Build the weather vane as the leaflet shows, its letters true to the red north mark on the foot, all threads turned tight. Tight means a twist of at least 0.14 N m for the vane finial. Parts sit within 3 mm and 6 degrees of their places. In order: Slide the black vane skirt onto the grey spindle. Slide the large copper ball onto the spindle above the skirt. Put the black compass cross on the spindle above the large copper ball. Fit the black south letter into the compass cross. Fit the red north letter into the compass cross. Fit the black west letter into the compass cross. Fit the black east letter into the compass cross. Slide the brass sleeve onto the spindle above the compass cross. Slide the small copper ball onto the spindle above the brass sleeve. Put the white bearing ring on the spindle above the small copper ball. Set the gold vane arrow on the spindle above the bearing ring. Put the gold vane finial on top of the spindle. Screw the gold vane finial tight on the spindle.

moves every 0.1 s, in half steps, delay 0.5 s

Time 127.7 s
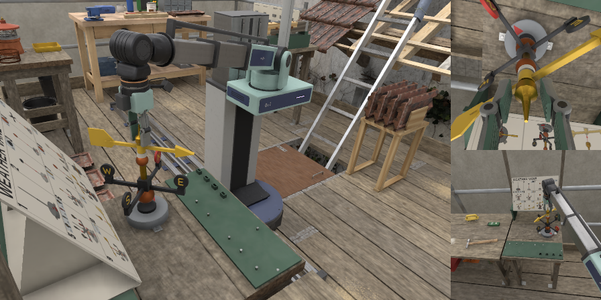C530 R453597432500600500574500432032e465545453

R499500498500602500500
R499500498500632500500
R500500500500652500500
R500500500500660500500
R498500501500664500500
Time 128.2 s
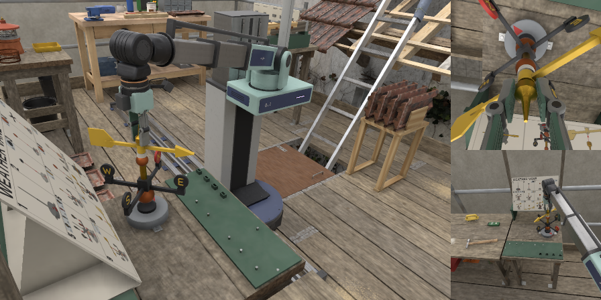C530 R453597432500600500571500430025e465545453

R498500501500664500500
R498500501500664500500
R500500500500664500500
R500500500500664500500
R500500500500666500500
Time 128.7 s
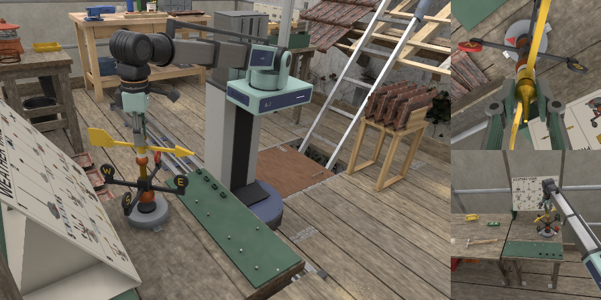C530 R453597432500600500485500401025e465545453

R501500502500666500500
R501500502500666500500
R501500502500664500500
R501500502500664500500
R501500502500664500500
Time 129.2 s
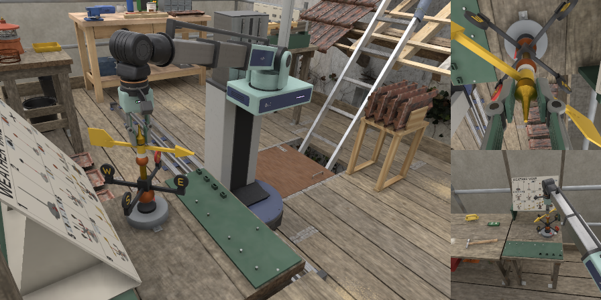C530 R453597432500600500405500470025e465545453

R501500502500664500500
R501500502500664500500
R503500501500666500500
R502500499500666500500
R502500499499666498500
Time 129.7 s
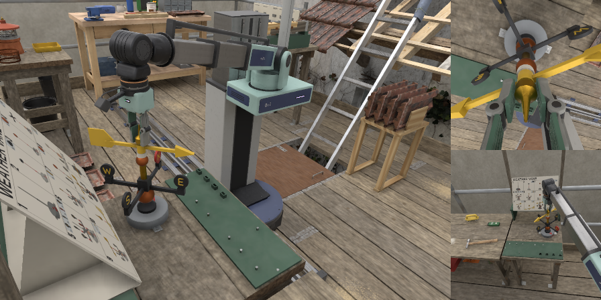C530 R452597432500600500431500572025e465545453

R502500499499664498500
R502500499500664500500
R502500499500664500500
R500500500500662500500
R500500500500644500500
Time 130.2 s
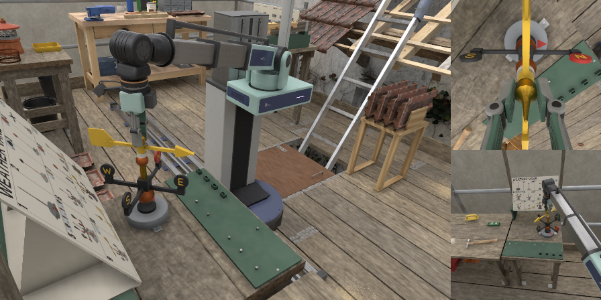C530 R452597432500600500535500594025e465546453

R500500500500620500510
R499500498500580500500
R499500498500544500500
hold
R500500500500500500500
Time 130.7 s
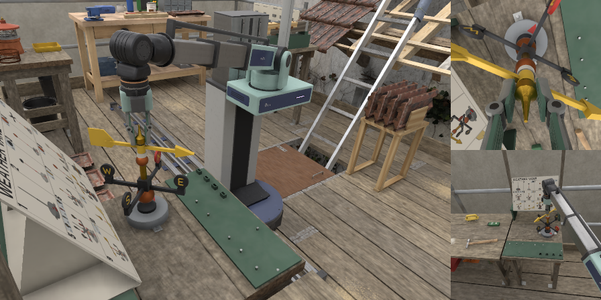C530 R453597432500600500598500521025e465546453

R500500500500472500500
R500500500500438500500
R500500500500398500500
R500500500500368500500
R500500500500348500500
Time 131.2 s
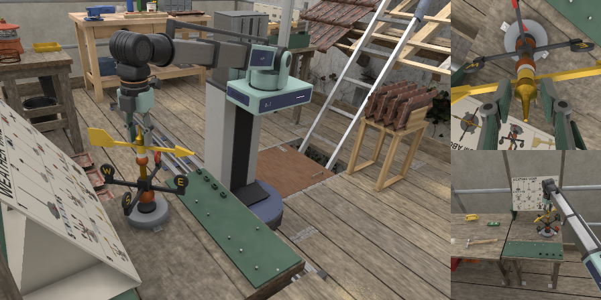C530 R453597432500600500594500467035e465546453

R500500500500340500500
R500500500500336500500
R500500500500336500500
R500500500500336500500
R500500500500336500500
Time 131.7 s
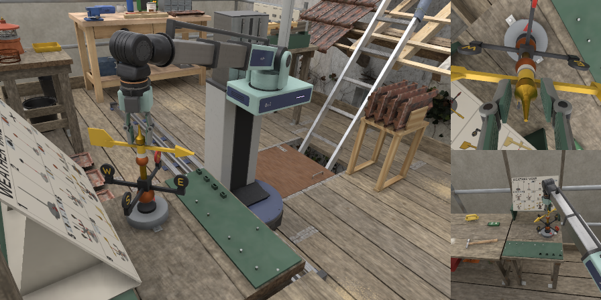C530 R453597432500600500598500520035e465546453

R500500500500336500500
R500500500500334500500
R500500500500334500500
R500500500500334500500
R500500500500336500500
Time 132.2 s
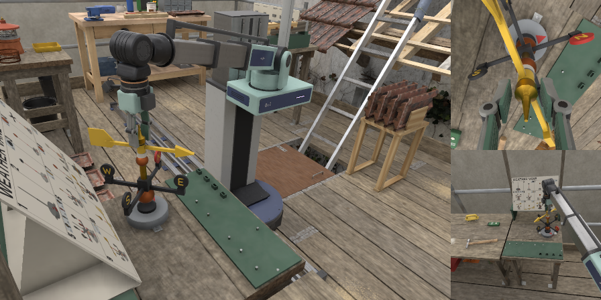C530 R453597432500600500537500593035e465546453

R500500500500336500500
R500500500500336500500
R500500500500336500500
R500500500500336500500
R500500500500336500500
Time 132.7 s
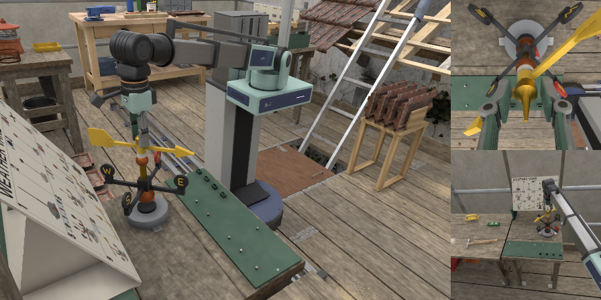C530 R453597432500600500432500574035e465546453

R500500500500336500500
R500500500500336500500
R500500500500334500500
R500500500498334501500
R500500500498334501500
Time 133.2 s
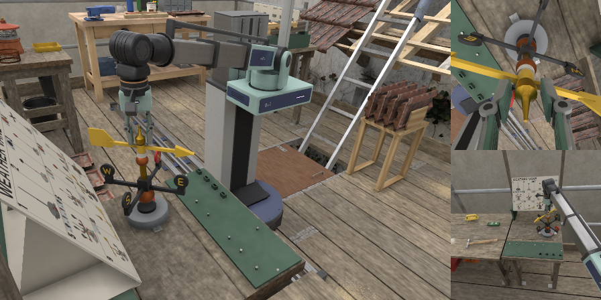C530 R453597432500600500408500462035e465546453

R500500500498340501500
R500500500500356500500
R500500500500380500500
R500500500500420500500
R500500500500456500500
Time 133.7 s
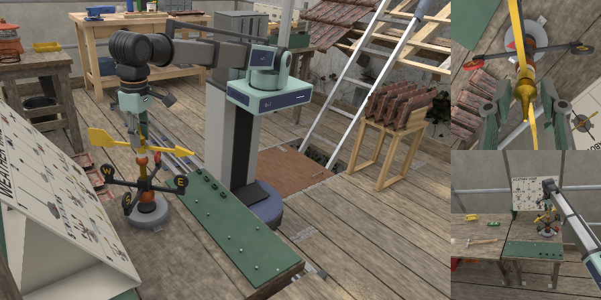C530 R453597432500600500494500400035e465546453

hold
hold
hold
hold
R500500500500500500478
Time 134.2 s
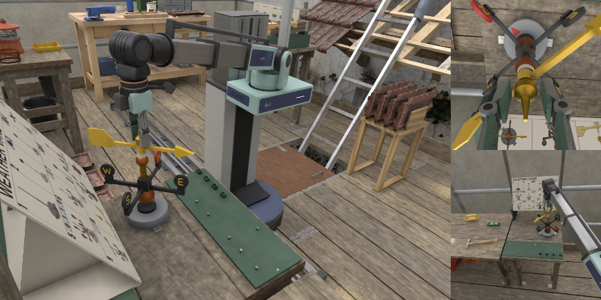C530 R453597432500600500571500429035e465546453

hold
hold
hold
hold
hold
R500500500500516500500
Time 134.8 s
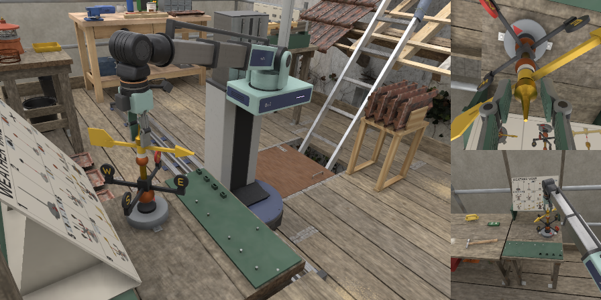C530 R453597432500600500574500433026e465546453

R501498502500544500500
R501498502500584500500
R501498502500620500500
R501498502500644500500
R501498502500656500500
R501498502500662500500
